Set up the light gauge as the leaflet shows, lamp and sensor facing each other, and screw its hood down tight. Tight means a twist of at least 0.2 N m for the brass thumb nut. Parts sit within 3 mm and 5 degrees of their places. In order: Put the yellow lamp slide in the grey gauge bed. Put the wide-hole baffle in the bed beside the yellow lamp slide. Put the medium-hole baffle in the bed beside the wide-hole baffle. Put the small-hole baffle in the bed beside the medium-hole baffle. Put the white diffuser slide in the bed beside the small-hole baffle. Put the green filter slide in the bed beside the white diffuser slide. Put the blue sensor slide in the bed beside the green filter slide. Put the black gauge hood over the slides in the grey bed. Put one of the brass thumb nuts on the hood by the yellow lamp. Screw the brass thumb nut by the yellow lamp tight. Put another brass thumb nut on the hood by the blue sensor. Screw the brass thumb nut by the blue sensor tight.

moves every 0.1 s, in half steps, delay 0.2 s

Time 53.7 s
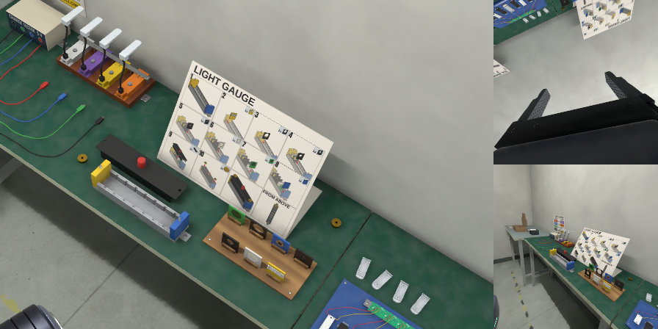C554 R520789339551506586415492552110e451727336

hold
B501503500
B503511500
B506522500
B509533500
B512543500
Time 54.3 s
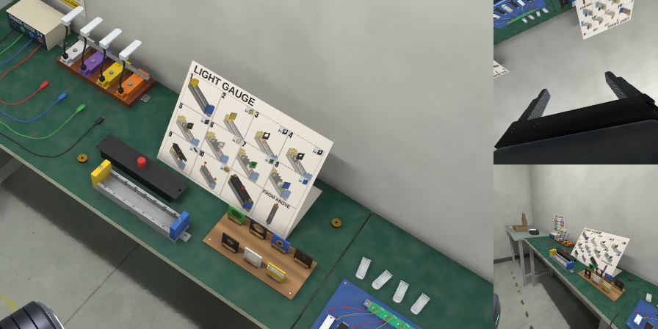C554 R519789341551506586415492552110e451727338

R500500504 B514551500
B516557500
B517562501
B518564501
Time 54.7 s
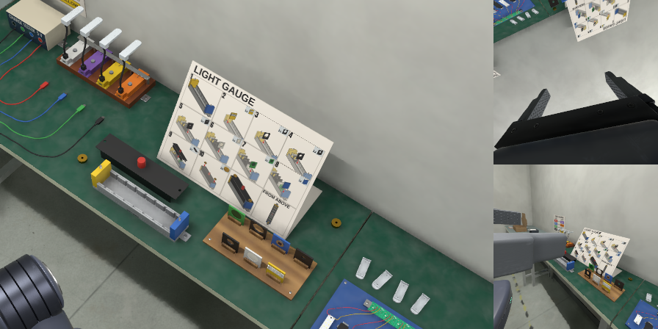C554 R513789361551506586415492552110e445727355

B518563500
B517562500
B516558500
B514551500
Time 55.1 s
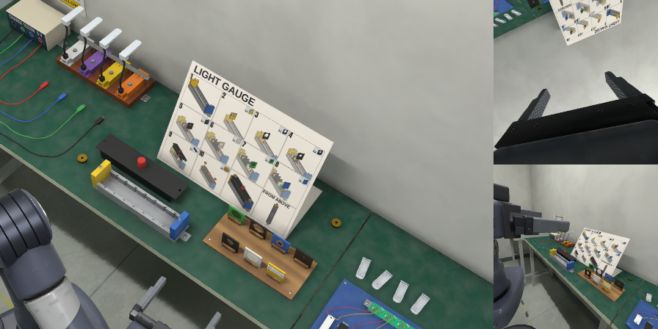C554 R505789389551506586415492552110e437727382

B512543500
B509534500
B506524500
B504514500
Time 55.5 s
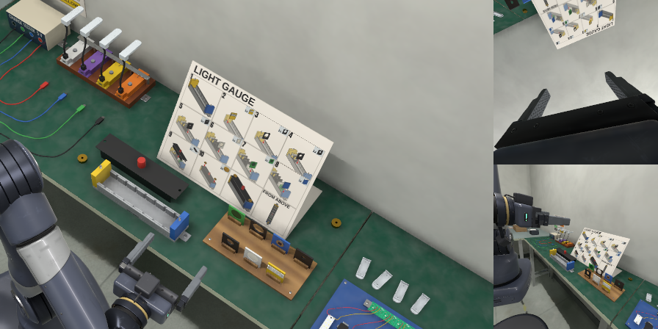C554 R498789410551506586415492552110e430727405

hold
hold
hold
hold
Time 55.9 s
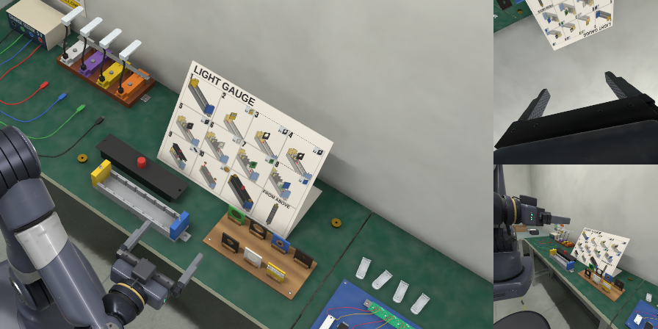C554 R497789415551506586415492552110e428727411

hold
hold
R509504509489490507460
R516510518477482512460
R520512520472478513460
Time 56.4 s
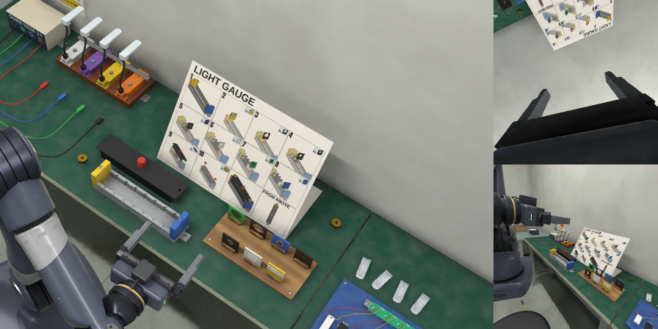C554 R497789415550507586414492551110e428727411

R518512518473478511460
R518512518471478511460
R518512518471478511460
R520510516471480509460
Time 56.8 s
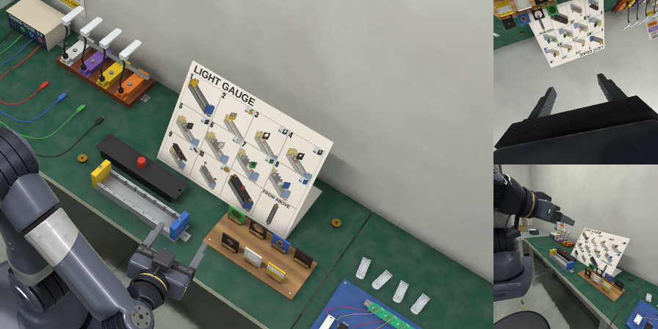C554 R501791419534530589408493537078e427727411

R520510516471480507460
R518510516471478505500
R519510514469478505500
R521510514469478505500
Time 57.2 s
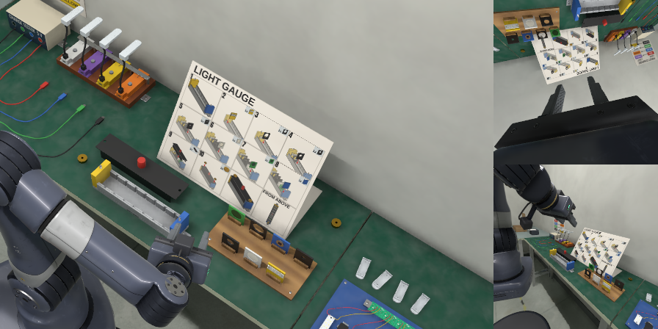C554 R505794423517551585403493523042e428727409

R521510514470478503500
R521508512470478501500
R521508512470478499500
R521508512470478499500
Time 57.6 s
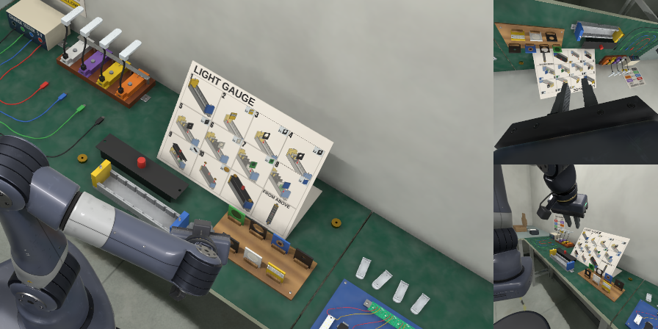C554 R510796427502569572400494508024e432726407

R521508512470480499500
R523508512470480497500
R523506512470478495500
R523506512471478493500
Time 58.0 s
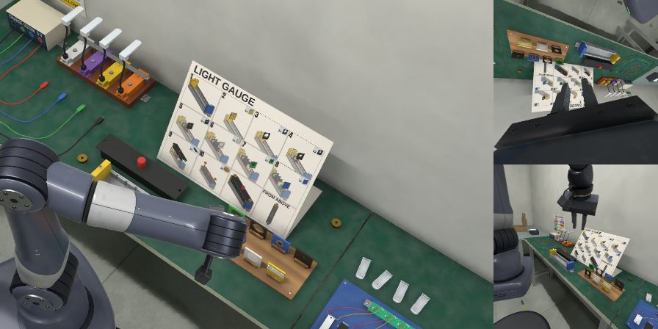C554 R514798430492584554400495493024e437727406

R525506511471478493500
R525506511473478493500
R525506511473478491500
R525506511471478489500
